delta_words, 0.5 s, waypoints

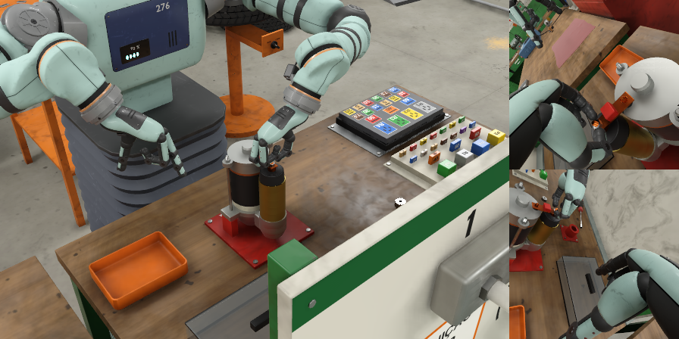R -177 535 724, 0 100 0, 98 0 -20, 60, tips 13 -11 103, 13 88 104, 5 37 63. L 11 611 828, 0 100 1, 79 0 62, 6, tips 14 -26 91, 15 -52 92, 5 -36 61. Base. Camera 795, -2 60 80, 100 3 0

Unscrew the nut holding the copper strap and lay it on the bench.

R left 1 near 1 close 1t500500500i500501500m500500500 L left 3 near 2 tipnear 1 cw 29 close 6t500495500i500506500m500500501 B500500500
